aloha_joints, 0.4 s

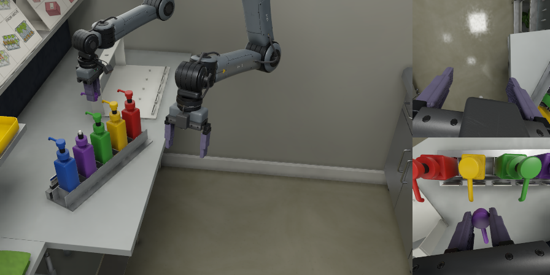R joints -17 4 -10 110 0 -93 73, 323 -198 262, 0 -1 -100, 88 47 -1, 28. L joints -18 3 9 124 20 -98 -2, 343 352 359, 16 7 -98, 42 -91 0, 94. Torso joints 776. Base. Camera 1007 1179 1183, -53 -60 -60, -75 66 1
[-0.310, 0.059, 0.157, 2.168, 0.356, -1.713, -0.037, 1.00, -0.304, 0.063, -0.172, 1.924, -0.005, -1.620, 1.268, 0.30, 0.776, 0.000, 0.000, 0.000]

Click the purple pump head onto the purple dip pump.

[-0.309, 0.057, 0.159, 2.167, 0.356, -1.714, -0.039, 1.00, -0.037, 0.021, -0.331, 1.714, 0.068, -1.680, 1.426, 0.00, 0.776, 0.000, 0.000, 0.000]
